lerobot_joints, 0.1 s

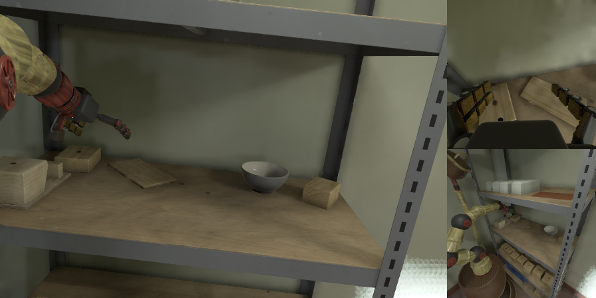R joints -66 -49 87 62 -44 38 57, 392 507 107, 68 45 -58, 56 -83 1, 132. Torso joints 24. Camera 21 -347 345, 67 69 -27, 73 -67 10
{"j1.pos": -65.7, "j2.pos": -49.0, "j3.pos": 87.2, "j4.pos": 62.2, "j5.pos": -44.4, "j6.pos": 38.4, "j7.pos": 56.8, "grip.pos": 100, "t1.pos": 24.2}

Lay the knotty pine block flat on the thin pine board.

{"j1.pos": -66.7, "j2.pos": -45.8, "j3.pos": 82.0, "j4.pos": 64.5, "j5.pos": -34.3, "j6.pos": 38.3, "j7.pos": 46.1, "grip.pos": 100, "t1.pos": 24.2}
